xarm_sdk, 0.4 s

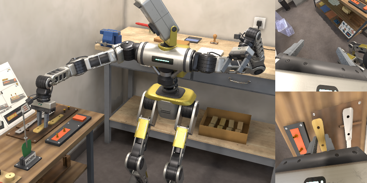R 586 -429 54, 17 1 -98, 0 -100 -1, 26. L 192 365 339, 68 -29 -68, -62 -71 -32, 110. Base. Camera 1888 572 960, -85 -34 -41, -38 92 3
right.set_servo_cartesian([585.9, -428.7, 53.8, -179.6, -10.0, -0.1])
right.set_gripper_position(201)
left.set_servo_cartesian([192.5, 365.4, 339.3, -154.8, -41.4, -58.3])
left.set_gripper_position(850)
base.move(0.0, 0.0, 0.0)

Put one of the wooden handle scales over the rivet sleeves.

right.set_servo_cartesian([575.7, -363.2, 75.0, -179.7, -10.0, -0.6])
right.set_gripper_position(0)
left.set_servo_cartesian([192.5, 365.6, 339.2, -154.8, -41.4, -58.3])
base.move(-0.1, 0.0, 0.0)
